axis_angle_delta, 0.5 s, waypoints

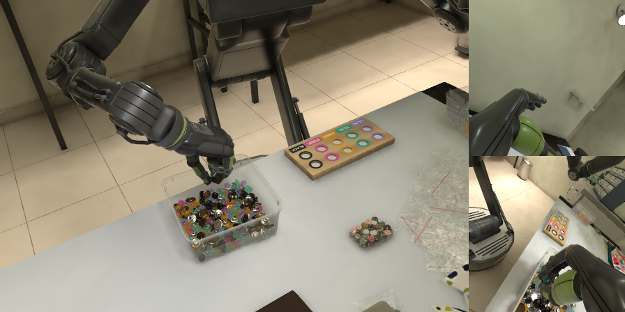R 445 -235 63, -1 0 -100, -22 98 0, 2, tips 15 38 124, 24 55 125, 7 53 126, -10 41 60, -21 41 54. L 544 131 390, 38 -92 -12, -91 -35 -22, 96, tips 15 12 123, 21 -106 124, 4 -106 125, -13 -107 122, -28 -104 102. Camera 1066 -311 602, -77 15 -62, 26 96 -9

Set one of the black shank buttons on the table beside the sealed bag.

right position: 3.3 5.4 2.6; rotation: -0.03 -0.08 1.00 6.2; gripper: 0.0; thumb: 0.1 0.4 -0.1; index: 0.0 -0.2 -0.1; middle: 0.0 -0.5 -0.2; ring: 0.1 -0.1 0.0; little: 0.0 0.0 0.1
left position: 0.0 0.0 0.0
